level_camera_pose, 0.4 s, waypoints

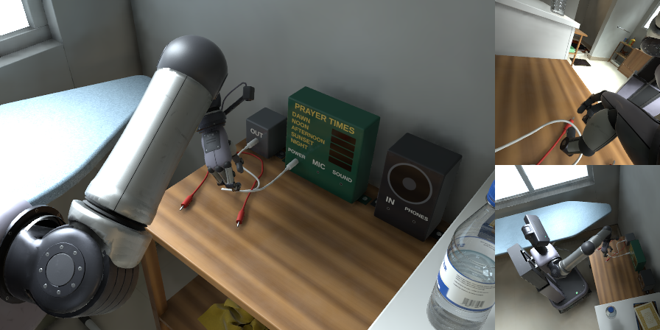R -21 622 719, 44 90 2, -9 7 -99, 18, tips 14 18 90, 14 61 91, 5 37 63, -8 34 56. Base. Camera 1473, -1 63 78, 100 1 0
R495656430544590502491507401018t500500500i500500500m500500500r500500500 B500500500

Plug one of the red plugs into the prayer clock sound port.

R489658427539589477433510427018i499501500r500500501
